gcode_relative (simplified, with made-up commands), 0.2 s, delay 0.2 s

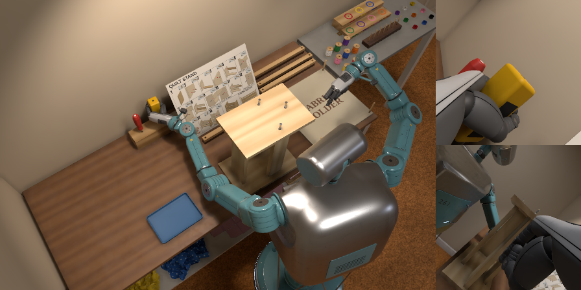R 451 -202 1093, -15 47 -87, -26 83 50, 0, tips 21 44 80, 17 48 125, 6 44 75. L 793 463 999, 100 0 4, 0 -100 -3, 0, tips 16 -38 120, 21 -52 121, 5 -41 120. Base. Camera -310 525 2397, 48 -16 -86, -34 -94 -2

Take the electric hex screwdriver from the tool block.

T2 G91 G1 X0.3 Y0.6 Z11.3
